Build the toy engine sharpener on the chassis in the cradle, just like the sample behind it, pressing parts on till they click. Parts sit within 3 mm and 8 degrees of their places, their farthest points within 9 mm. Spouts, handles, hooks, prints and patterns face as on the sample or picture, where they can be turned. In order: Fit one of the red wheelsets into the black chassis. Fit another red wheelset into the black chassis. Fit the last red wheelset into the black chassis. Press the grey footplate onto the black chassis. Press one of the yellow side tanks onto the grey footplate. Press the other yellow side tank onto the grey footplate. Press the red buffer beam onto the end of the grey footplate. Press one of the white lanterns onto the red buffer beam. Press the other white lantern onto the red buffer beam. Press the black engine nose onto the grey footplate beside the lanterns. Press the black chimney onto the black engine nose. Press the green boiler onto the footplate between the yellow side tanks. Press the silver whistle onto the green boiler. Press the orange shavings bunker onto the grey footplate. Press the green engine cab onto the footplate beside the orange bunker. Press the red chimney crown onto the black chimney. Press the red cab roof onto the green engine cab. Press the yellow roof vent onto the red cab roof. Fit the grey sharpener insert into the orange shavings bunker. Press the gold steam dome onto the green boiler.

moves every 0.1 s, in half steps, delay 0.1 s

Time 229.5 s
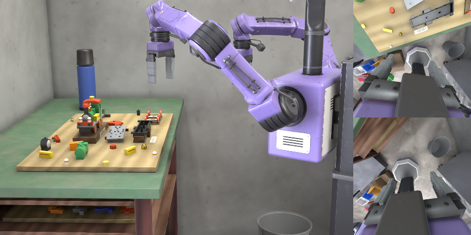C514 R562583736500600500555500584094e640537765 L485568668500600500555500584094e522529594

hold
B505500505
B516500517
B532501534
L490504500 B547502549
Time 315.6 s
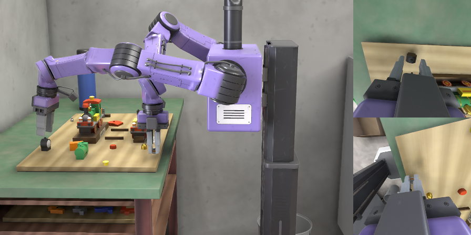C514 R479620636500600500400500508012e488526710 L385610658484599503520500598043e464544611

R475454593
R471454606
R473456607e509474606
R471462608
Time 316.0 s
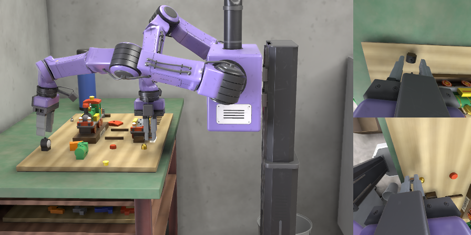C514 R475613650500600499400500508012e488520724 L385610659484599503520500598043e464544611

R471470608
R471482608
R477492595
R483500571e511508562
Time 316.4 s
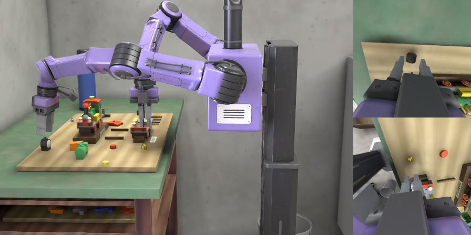C514 R470607669500600499400500508012e491517743 L385610659484599503520500598043e464544611

R490506543e504510536
R495510518
R496510506
hold
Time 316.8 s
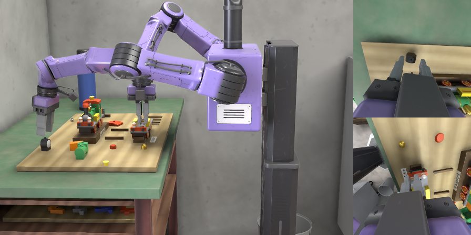C514 R468607678500600500400500508012e492518751 L385610659484599503520500598043e464544611

R500504500
hold
hold
hold
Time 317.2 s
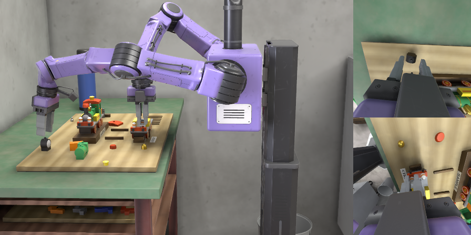C514 R468608679500600500400500508012e492519751 L385610659484599503520500598043e464544611

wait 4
R500502500 L502510498
R502504498 L502522498
R502508498 L502538498e494520496
R500512500 L500544498e492526498
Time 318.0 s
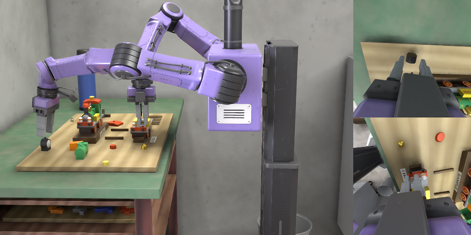C514 R468609679500600500400500508012e492519751 L386611658484599503520500598043e463544611

R500514500 L500544498
R500516500 L500536500
R500516500 L500524500
R500518500 L500514500
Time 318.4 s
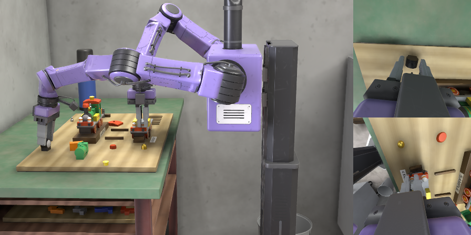C514 R468611678500600500400500508012e491519750 L386619658484599503520500598043e463548610

L498506500
L498504500500500500460
R500508502 L498504500500500498460
R500498502 L498502500500500498460
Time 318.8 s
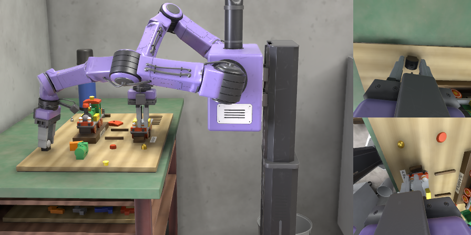C514 R468611678500600500400500508012e491519750 L386620658484599503520500598041e462549611

R500494502
R500490500 L498500500
L500494500
L500486500
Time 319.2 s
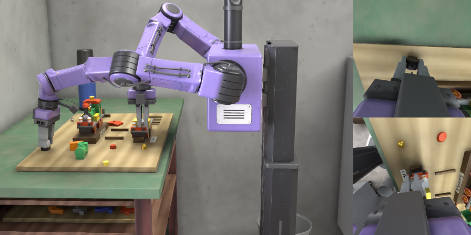C514 R468610678500600500400500508012e491519750 L386620658485599503520500598032e462549611

L502472500
L502466500
L500472500
R500498500
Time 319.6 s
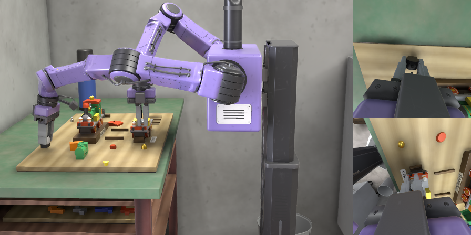C514 R468610678500600500400501508012e491519750 L386617658485599503520500598032e463547611

hold
hold
hold
R500502500 L502500500
R500506500 L504498500
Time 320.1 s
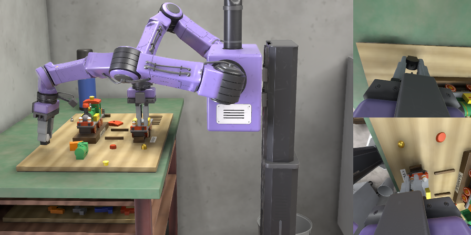C514 R468610678500600500400500508012e491519750 L385615658485599503520500598032e463546611

L510490502500504500500
R502504500500500500510 L520480507500512500500
R502502500500500500505 L543466514500524500500
R502498500 L565458521500534500500e514456453
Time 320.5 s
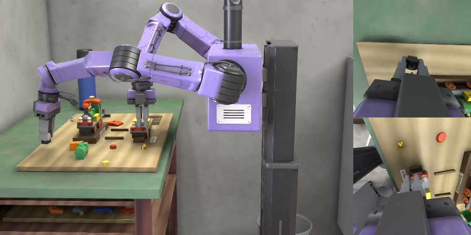C514 R468611678500600500400500508022e491519750 L387614659485599504523500597032e463545610

R500488500 L579450526500540500500e518452449
R500478500 L583448528500544500500e518458453
R500468500 L586446530500544498500e520460459
R500466504 L586448530500546498500e520464463
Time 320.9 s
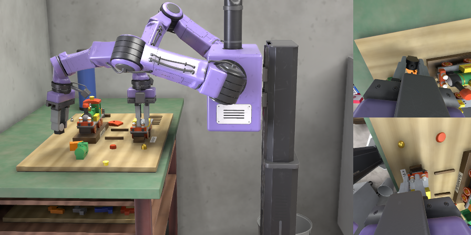C514 R468609678500600500400500508017e492518751 L399606663485599507544500590032e466536601

R499468514 L585454528500544498500e518470467
R498474534 L585460528500546500500e519474471
R493484568 L585466528500544498500e515480475
R489490603500500500510 L586470530500546498500e513484479
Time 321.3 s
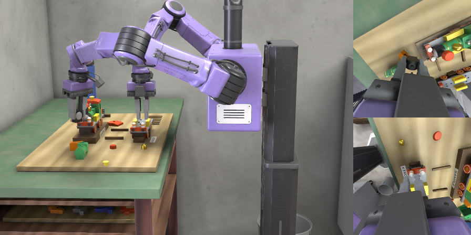C514 R467603680500600500400500508017e494517754 L414598668488599511566500575032e470531595

R486496627 L586476530500544498500e511486483
R487502635 L586484530500546500500e509490486
R487506635 L588488530500546500500e506494490
R485508635 L585492526500546500500e504498492
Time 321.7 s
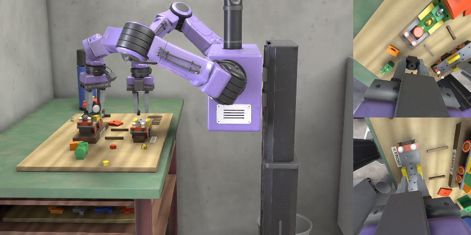C514 R465602700500600499400500508027e502520770 L429593673491599514584500554032e472528592

R485512635 L585496526500544498500e502500496
R485516635 L585502528500544498500e500502500
R485518637 L585508528500544498500e496504504
R485520637 L585512528500544500500e494506508
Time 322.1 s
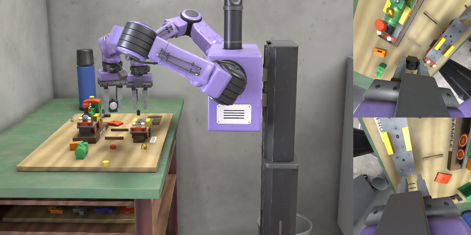C514 R462604724500600499400500508027e514528787 L444592678495599515596500529032e473527590

R485522637 L583518526500544500500e492508510
R485522635 L581522524500542500500e491510514
R485522635 L565530519500534498500
R485522637 L545536514500524498500
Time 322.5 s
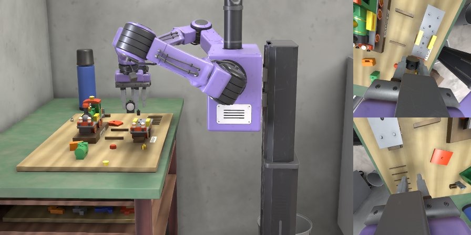C514 R460608747500600499400500508027e526538797 L459595683499599516600501503032e472528592

R485522635 L522544507
R486520629 L508548502
R489518603e525532511 L500540500
R492516572e510524506 L500528500
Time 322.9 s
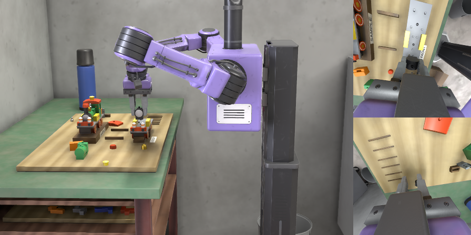C514 R457611770500600499400500508027e534547802 L464602685502599516600500492032e470531594

R496514538 L500514500
R497512516 L500506498
hold
R500504500
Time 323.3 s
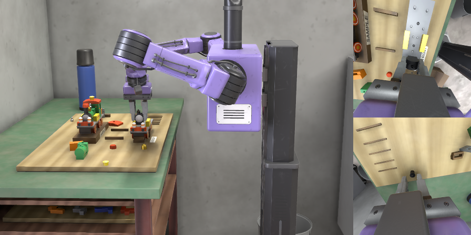C514 R456614780500600499400500508027e536550802 L464606685502599516600500492032e469533594

hold
hold
R500500500
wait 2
R500508500 L500504500
